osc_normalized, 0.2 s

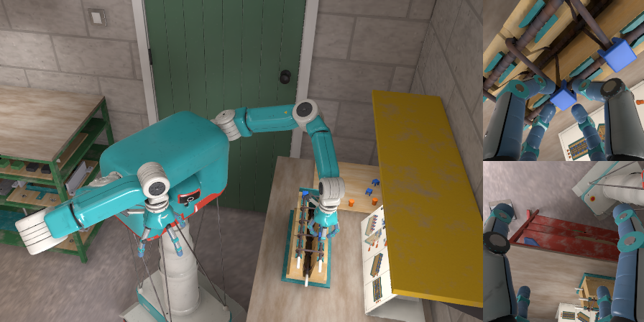R 322 -267 369, 0 1 -100, 0 100 1, 126, tips 0 -73 123, 72 0 123, 0 72 123, -72 0 123. L 539 232 151, -1 -2 -100, -56 83 -1, 31, tips 0 22 123, 21 0 122, 0 -22 123, -22 0 123. Base. Camera 1027 -716 1287, -53 58 -62, 73 69 1

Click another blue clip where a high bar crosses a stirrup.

[0.000, 0.000, 0.000, 0.000, 0.000, 0.000, -1.00, 0.000, 0.000, 0.000, 0.000, 0.000, 0.000, 0.000, 0.000, 0.000, 0.000, 0.000, 0.000, 0.000, 0.000, 0.000, 0.000, 0.000, 0.000, 0.47, 0.000, 0.000, 0.000, 0.009, 0.000, 0.005, 0.000, 0.000, 0.000, 0.008, 0.000, 0.005, 0.000, 0.000, 0.000]
